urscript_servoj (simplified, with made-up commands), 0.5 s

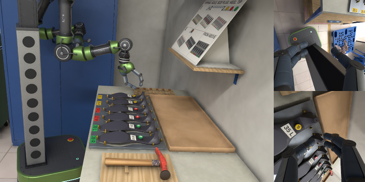R joints 29 -9 117 -4 -109 7, 421 -438 904, 48 -43 -77, 65 -42 64, 21, tips 0 -20 145, 12 19 147, -12 19 147. L joints -15 -35 138 65 -99 90, 196 27 962, -3 -42 -91, -43 -81 39, 58, tips 0 39 146, 12 -37 147, -12 -37 147. Torso joints 684. Base. Camera -158 -1576 1321, 43 84 -33, 90 -42 9
right: servoj([0.4980, -0.1508, 2.0402, -0.0773, -1.9051, 0.1161])
right: rq_move(212)
right: set_thumb([0.000, -0.020, 0.145])
right: set_index([0.012, 0.019, 0.147])
right: set_middle([-0.012, 0.019, 0.147])
left: servoj([-0.2681, -0.6110, 2.4059, 1.1353, -1.7292, 1.5661])
left: rq_move(137)
left: set_thumb([0.000, 0.039, 0.146])
left: set_index([0.012, -0.037, 0.147])
left: set_middle([-0.012, -0.037, 0.147])
set_torso([0.684])
set_base([0.000, 0.000, 0.0000])

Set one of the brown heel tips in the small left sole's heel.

right: servoj([0.4237, -0.1064, 2.0004, 0.3055, -1.8830, 0.7946])
right: rq_move(211)
right: set_index([0.012, 0.019, 0.148])
right: set_middle([-0.012, 0.018, 0.146])
left: set_index([0.012, -0.038, 0.147])
set_base([0.000, 0.000, 0.0002])
